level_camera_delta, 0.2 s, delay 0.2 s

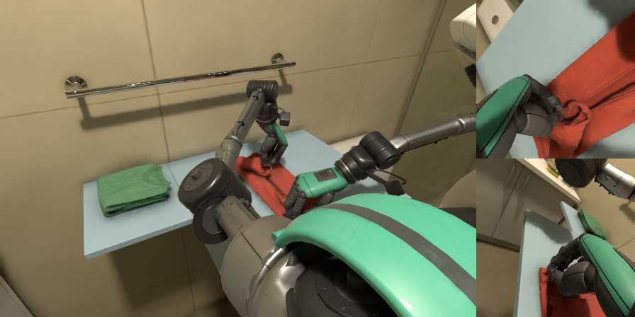R 140 441 432, -25 97 -5, -96 -25 -10, 0, tips 15 49 120, 22 56 125, 4 57 125, -13 51 122, -28 53 109. L 74 432 652, -40 91 -11, -82 -41 -39, 0, tips 15 -47 121, 22 -57 126, 4 -54 125, -13 -51 122, -27 -53 109. Base. Camera 467, 0 54 84, 100 0 0

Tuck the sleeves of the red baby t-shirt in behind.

Rt506531479i498477489m501488494r500501500l500500500 L506500503500500500516t500517503i499496500m500492501r500490500l500491500 B500500500
